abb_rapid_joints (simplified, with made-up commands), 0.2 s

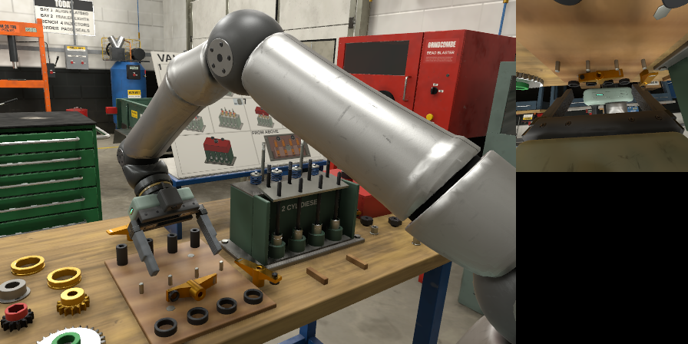R joints -20 56 -10 72 11 103 0, 497 131 56, -76 -10 -65, 13 -99 0, 110. Torso joints 459. Base. Camera -55 367 366, 80 -54 -26, -55 -83 4
MoveAbsJ [-19.6,55.7,-10.4,71.7,10.7,103.3,0.2], v10, fine, tool0;
g_MoveTo 110.0;
Set_torso [459.1];
Set_base [0.0,0.0,0.0];

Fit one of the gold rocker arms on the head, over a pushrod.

MoveAbsJ [-19.5,56.0,-10.3,71.4,10.8,103.7,0.0], v10, fine, tool0;
Set_base [0.0,-0.1,0.0];
